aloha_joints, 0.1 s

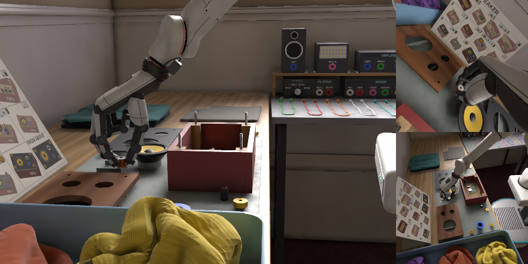R joints -1 31 102 41 20 -68, 722 76 56, 0 0 -100, 93 37 0, 13, tips 21 49 176, 34 83 178, 9 84 178, -14 57 89, -30 56 80. Torso joints 450. Base. Camera 257 999 347, 29 -93 -23, -96 -29 -2
[-0.010, 0.535, 1.775, 0.724, 0.357, -1.180, 0.09, 0.021, 0.049, 0.176, 0.034, 0.083, 0.178, 0.009, 0.084, 0.178, -0.014, 0.057, 0.089, -0.030, 0.056, 0.080, 0.450, 0.000, 0.000, 0.000]

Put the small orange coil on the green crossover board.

[-0.021, 0.469, 1.810, 0.507, 0.323, -0.846, 0.00, 0.023, 0.061, 0.173, 0.033, 0.076, 0.176, 0.008, 0.078, 0.175, -0.014, 0.058, 0.085, -0.030, 0.057, 0.077, 0.450, 0.000, 0.000, 0.000]
